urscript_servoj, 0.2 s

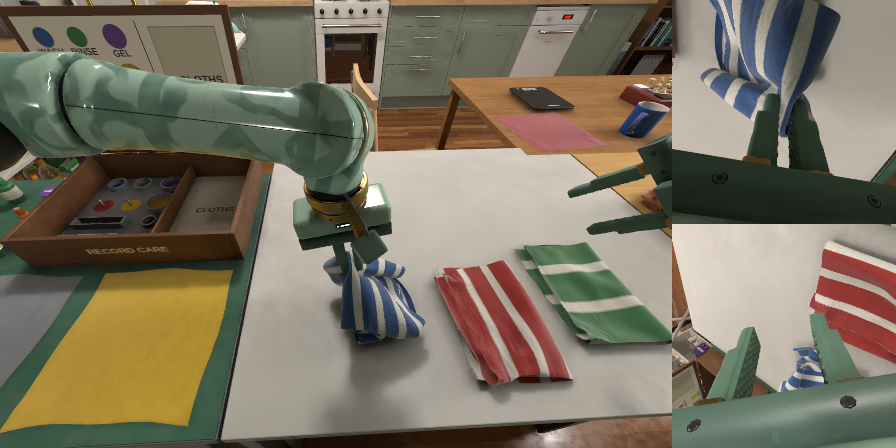R joints 126 90 -92 129 -108 82 77, 482 -334 974, 50 29 -82, -70 -41 -58, 43. L joints 120 15 -98 106 126 -88 121, 460 -22 888, 2 -15 -99, -11 98 -16, 10. Torso joints 182. Base. Head 0 46. Camera 220 0 1215, 70 0 -72, 0 -100 0
servoj([2.2005, 1.5649, -1.5972, 2.2527, -1.8936, 1.4385, 1.3486]) # right
rq_move(156) # right
servoj([2.0865, 0.2649, -1.7083, 1.8457, 2.1961, -1.5276, 2.1194]) # left
rq_move(233) # left
set_torso([0.182])
set_base([0.000, 0.000, 0.0000])
set_head([0.0002, 0.7998])

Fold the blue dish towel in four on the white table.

servoj([2.2007, 1.5646, -1.5971, 2.2531, -1.8947, 1.4394, 1.3493]) # right
servoj([2.0539, 0.3305, -1.7106, 1.8982, 2.1457, -1.4967, 2.0995]) # left
rq_move(242) # left
set_base([0.000, 0.000, 0.0002])
